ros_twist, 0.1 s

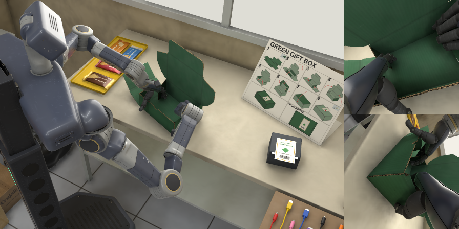R 557 -99 35, 53 5 -84, -8 100 0, 30, tips 14 27 123, 20 74 125, 4 69 126, -12 68 122, -28 90 109. L 481 66 31, -19 -17 -97, -94 -25 23, 96, tips 15 37 106, 21 -129 107, 4 -131 108, -16 -131 104, -31 -125 83. Base. Camera -228 -1014 1263, 43 56 -71, 81 -59 2

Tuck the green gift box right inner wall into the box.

right_twist: {linear: {x: -0.005, y: -0.011, z: 0.000}, angular: {x: 0.04, y: -0.15, z: 0.00}}
right_gripper: {position: 0.012}
right_thumb: {thumb_x: -0.002, thumb_y: 0.021, thumb_z: -0.010}
right_index: {index_x: 0.000, index_y: -0.023, index_z: -0.007}
right_middle: {middle_x: 0.000, middle_y: -0.012, middle_z: -0.007}
right_ring: {ring_x: 0.000, ring_y: 0.000, ring_z: 0.000}
right_little: {little_x: 0.000, little_y: 0.000, little_z: 0.000}
left_twist: {linear: {x: 0.000, y: 0.000, z: 0.000}, angular: {x: 0.00, y: 0.00, z: 0.00}}
left_gripper: {position: 0.096}
left_thumb: {thumb_x: 0.000, thumb_y: 0.000, thumb_z: 0.000}
left_index: {index_x: 0.000, index_y: 0.000, index_z: 0.000}
left_middle: {middle_x: 0.000, middle_y: 0.000, middle_z: 0.000}
left_ring: {ring_x: 0.000, ring_y: 0.000, ring_z: 0.000}
left_little: {little_x: 0.000, little_y: 0.000, little_z: 0.000}
cmd_vel: {linear: {x: 0.000, y: 0.000}, angular: {z: 0.00}}
